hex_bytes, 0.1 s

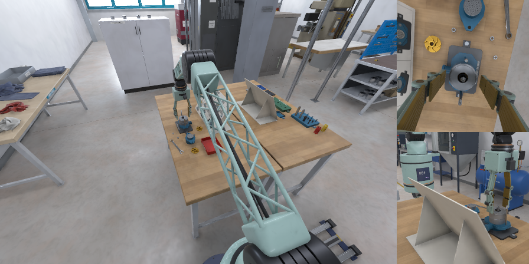R -128 738 1040, 0 100 0, -94 0 -34, 90. Camera 858, 0 66 75, 100 0 0

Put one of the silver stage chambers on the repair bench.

8017FF8508008008007CC
